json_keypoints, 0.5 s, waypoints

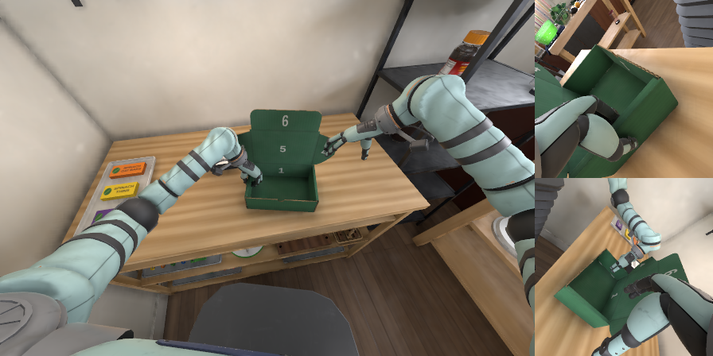R 503 -170 1016, 11 -1 -99, 9 100 0, 81, tips 13 -10 103, 18 89 104, 3 90 105. L 504 114 839, 1 17 -99, 1 99 17, 4, tips 13 -30 103, 16 -46 103, 4 -46 103. Base. Head 6 46. Camera 130 8 1372, 61 7 -79, 10 -99 -1
{"right": {"points": [490.6, -168.7, 1135.4, 498.7, -219.6, 1015.9, 508.0, -119.5, 1016.2], "thumb": [12.6, -10.1, 103.3], "index": [17.7, 89.2, 104.2], "middle": [2.9, 89.8, 105.3]}, "left": {"points": [502.9, 94.0, 957.6, 503.7, 125.8, 841.3, 503.4, 102.5, 837.4], "thumb": [12.7, -29.8, 103.3], "index": [15.9, -45.8, 102.8], "middle": [3.8, -46.1, 102.7]}, "base": [0.0, 0.0, 0.000], "head": [0.100, 0.801]}

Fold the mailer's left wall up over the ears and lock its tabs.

{"right": {"points": [491.9, -168.7, 1134.7, 500.4, -214.1, 1015.2, 508.7, -125.1, 1015.5], "thumb": [12.6, -0.8, 104.5], "index": [17.7, 80.9, 105.4], "middle": [3.5, 79.0, 105.2]}, "left": {"points": [503.9, 93.9, 957.5, 504.3, 123.9, 840.9, 504.0, 104.2, 837.6], "thumb": [12.7, -32.9, 101.7], "index": [15.7, -44.2, 102.0], "middle": [3.7, -45.6, 102.1]}, "head": [0.102, 0.800]}
